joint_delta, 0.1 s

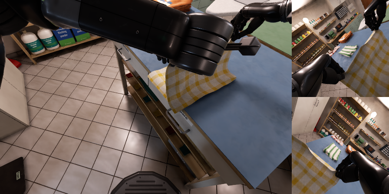R joints 101 65 -82 86 109 -51 -21, 593 -318 1027, 23 18 -96, 76 58 29, 0, tips 15 36 125, 21 51 126, 4 51 125, -12 47 122, -27 49 110. L joints 122 2 -98 108 62 -93 109, 454 -87 1028, 29 2 -96, -96 -4 -29, 0, tips 14 -39 125, 21 -50 126, 3 -50 125, -12 -46 121, -28 -49 109. Torso joints 229. Base. Head 0 49. Camera 120 -3 1306, 58 0 -81, 0 -100 0

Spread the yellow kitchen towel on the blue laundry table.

R487454487459479500502500t501518494i499490496m500496498l500500500 L458529488487480528473500t502482494i499509496m500504498r500500500l500499500 B500500500 E500499
